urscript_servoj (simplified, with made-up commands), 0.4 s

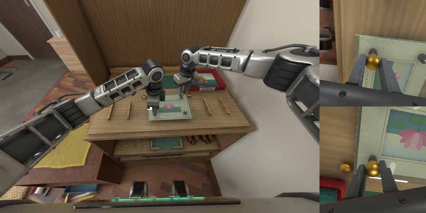R joints 85 23 -99 67 90 -78 -160, 546 -135 863, 0 0 -100, -41 91 0, 25. L joints 58 12 -65 90 58 -105 152, 431 15 864, 0 0 -100, 100 -8 0, 25. Torso joints 405. Base. Camera 117 -2 1272, 63 -1 -78, -2 -100 0
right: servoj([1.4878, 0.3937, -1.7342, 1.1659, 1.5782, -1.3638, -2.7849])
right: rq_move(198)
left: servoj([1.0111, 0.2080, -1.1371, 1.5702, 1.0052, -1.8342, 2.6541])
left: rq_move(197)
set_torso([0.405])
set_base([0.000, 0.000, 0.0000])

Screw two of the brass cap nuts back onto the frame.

right: servoj([1.4647, 0.3876, -1.7377, 1.1524, 1.5649, -1.3438, -2.7889])
right: rq_move(212)
left: servoj([0.9926, 0.2093, -1.1492, 1.5560, 0.9866, -1.8086, 2.6427])
left: rq_move(211)
set_base([0.000, 0.000, -0.0004])
